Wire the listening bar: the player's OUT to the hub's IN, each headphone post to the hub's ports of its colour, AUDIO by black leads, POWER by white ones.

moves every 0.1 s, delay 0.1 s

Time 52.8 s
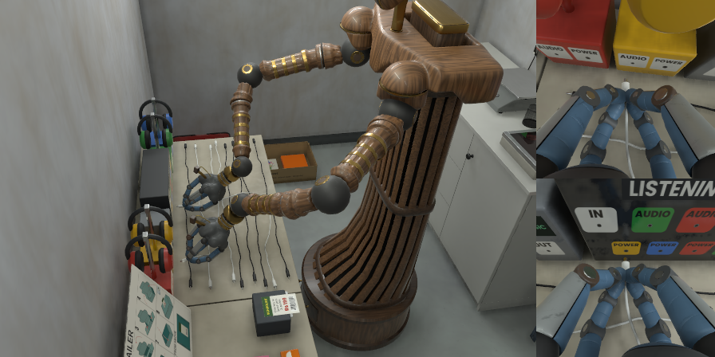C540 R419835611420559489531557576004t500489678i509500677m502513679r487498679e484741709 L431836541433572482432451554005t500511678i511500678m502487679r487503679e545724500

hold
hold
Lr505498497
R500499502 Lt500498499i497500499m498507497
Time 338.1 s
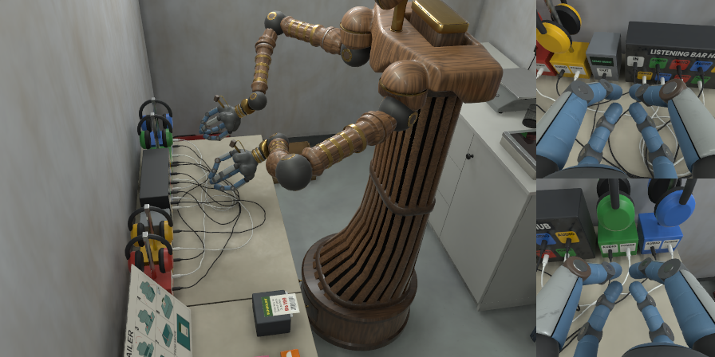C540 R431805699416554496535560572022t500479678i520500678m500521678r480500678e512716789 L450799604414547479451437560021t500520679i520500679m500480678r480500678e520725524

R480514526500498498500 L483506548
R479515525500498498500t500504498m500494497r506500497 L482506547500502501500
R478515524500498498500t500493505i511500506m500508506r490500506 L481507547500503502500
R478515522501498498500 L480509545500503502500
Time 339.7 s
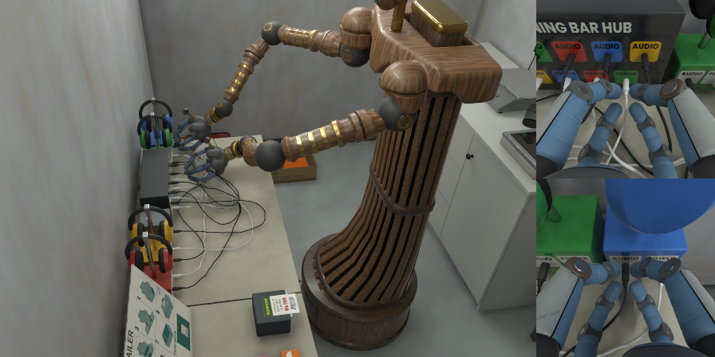C540 R396836719422561488533556576023t500479679i521500679m500521679r479500679e509726784 L416830656410541486461436566022t500521679i521500679m500479679r479500679e504750578

Re498502497
hold
hold
hold
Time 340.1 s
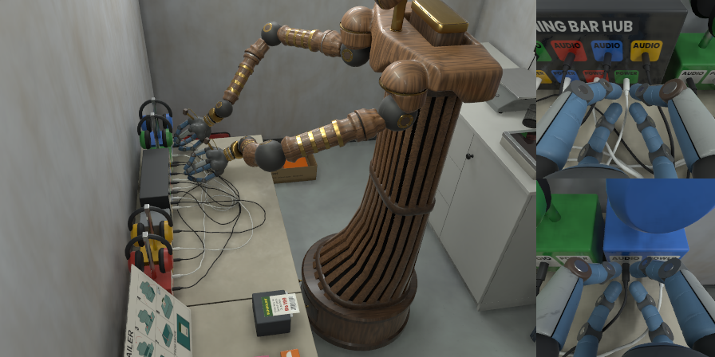C540 R396836719422562489533555576023t500479679i521500679m500521679r479500679e509727784 L416830656410541486461436566022t500521679i521500679m500479679r479500679e504750578

hold
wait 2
L495505500500500504500
L489511501499500508500
L487513500499500507500
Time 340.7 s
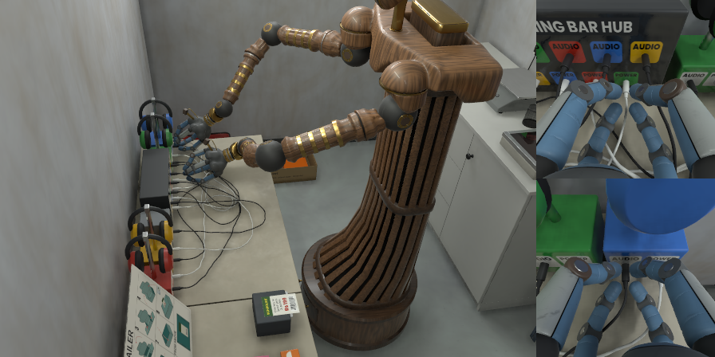C540 R396836719422562489533555576023t500479679i521500679m500521679r479500679e509726784 L414832656408538486463434566022t500521679i521500679m500479679r479500679e504751579

L486510497499500504500
L486506496
L486502496i501501500
L490500496
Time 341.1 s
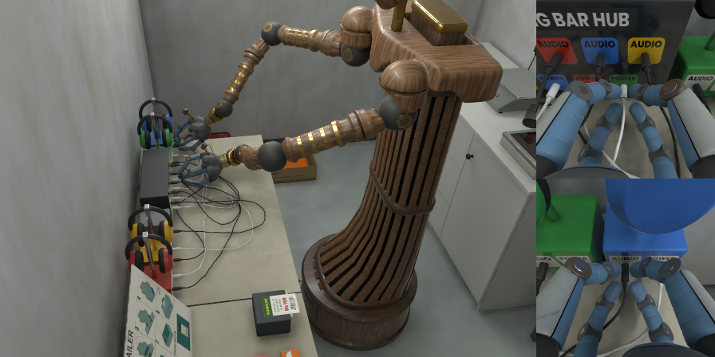C540 R396836719422562489533555576023t500479679i521500679m500521679r479500679e509726784 L408836656407532486467433567022t500520679i520499679m500479679r479500679e505755584

hold
Lt500502501
Li502502501
Rt500503500i498500500m500497500r502500500 Lt500499501i499502501m500503500r503500500
R501500499t500505500i495500500m500495500r505500500 L498500498501501500500t500496500i496501500m500505500r505500500
R501501499t500505500m500495500 L499501498500501501500t500495500i496501500m500501500r505500500
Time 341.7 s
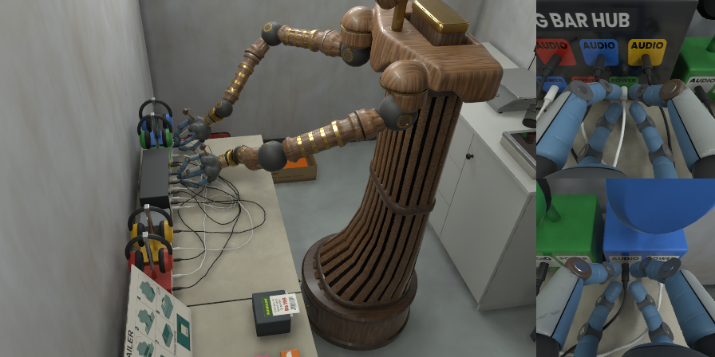C540 R396836719422562489533555576023t500479679i521500679m500521679r479500679e509727784 L408836656406532485467433567021t500520679i520499678m500479679r479500679e506756585

R501501499t500505500i495500500m500494500r505500500 L499502498500500502500t500495500i495500500r505500500
R502501499t500505500i495500500m500494500r505500500 L500502499500500502500t500495500i496500501r505500500
Rt500501499i499500499m500498498r501500499 L500501499t500499500i499500500m500502499r502500499
Rt500503498i495500497m500494496r505501497 L500499498500501501500t500496498i495500497m500509497r507500497
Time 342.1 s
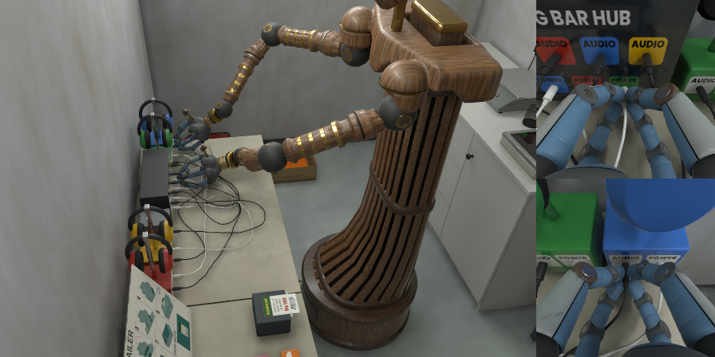C540 R396837719422562489533555576011t500485679i516500679m500516680r483499679e509727784 L407837656406529485469432567014t500514679i515500679m500481679r484500679e506757586

Rt500505496i491500494m499489493r510501494 L500499498t500493496i490500494m500514494r512500494
Rt500509495i487500493m499485492r515501492 L499499498t500490495i486500492m500517492r515500492
Lm499515492r514499492
Rt500505497i493500496m498489493r511502494
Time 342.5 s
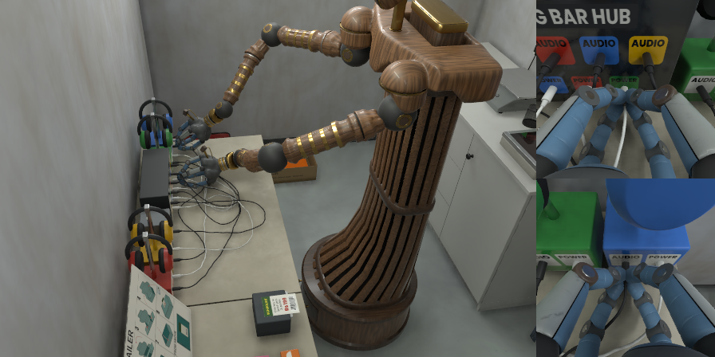C540 R396837719422562489533555576005t500489677i510500676m502513678r486498678e509727784 L407837655405528486470432567006t500511678i510499677m501485678r488501678e506757586

Rt500503498i495499497m498491495r508502495 Lt500492495
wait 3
R501498499
hold
hold
R499498499 L497498499
R497497498 L495497498
R495497498t500504498i494499497m498490495r509502495 L493497498
R494498498t500505497i493499496m499488493r511502494 L492497497
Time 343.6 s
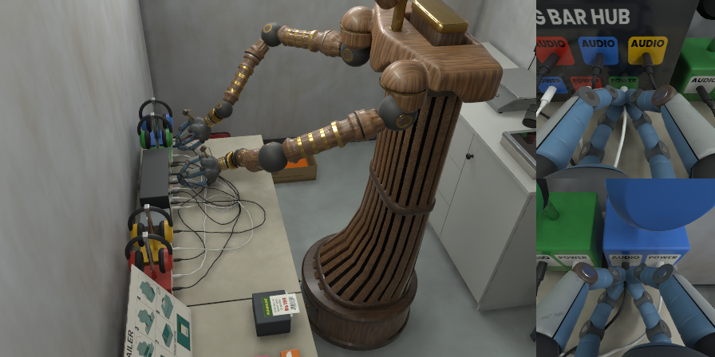C540 R396837719422562489533555576005t500489677i510501676m502513678r486498678e508727783 L407837656405529486470432567006t500510677i510499677m502485678r489501678e506757586

R493498498t500506497i492499495m499487492r513502493 L491497497m498514493
R492498498i491498495m499486492 L490498496
R492498498r514501493 L490497496
R492498498
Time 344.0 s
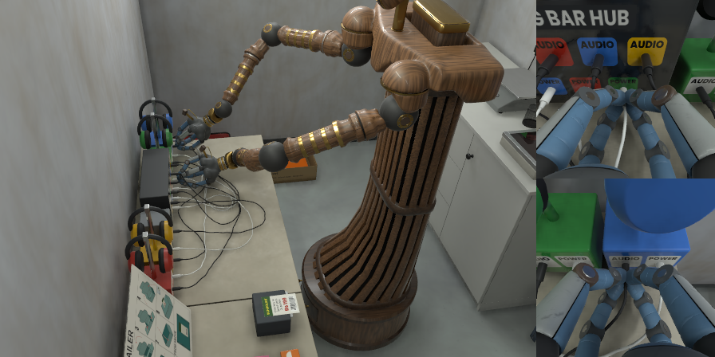C540 R396837719422562489533555576004t500490676i509502675m501514678r486499678e508727782 L406837656405529486470433567005t500510677i509499676m502485677r489501678e506757586

hold
hold
R496498499i492498495 L493498496500500500500
R498498499t500501499i497498498m499491495r508501495 L494499496501500499500
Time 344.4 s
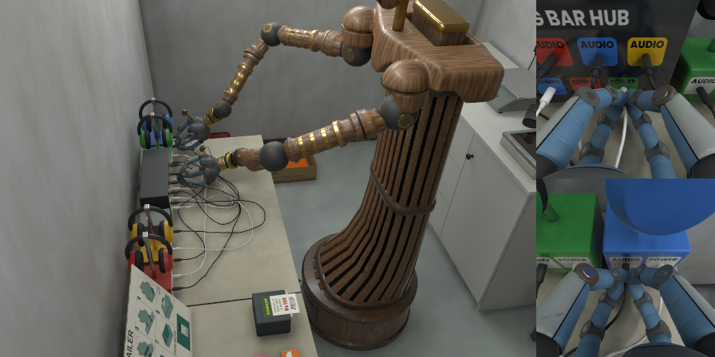C540 R395837718423562489534555576004t500490676i509502675m501514678r486499678e507727782 L406837656405529486469433567005t500510677i509499676m502486677r489501678e506757586

R499498499t500493501i506498501m499501499r499501499 L494500496
Rt500488502i512498503m499508501r492501501 L493499495
R499498499t500489502i512498503m499509501r492501501 L492498495
Rm500508501r492501501 L491498496
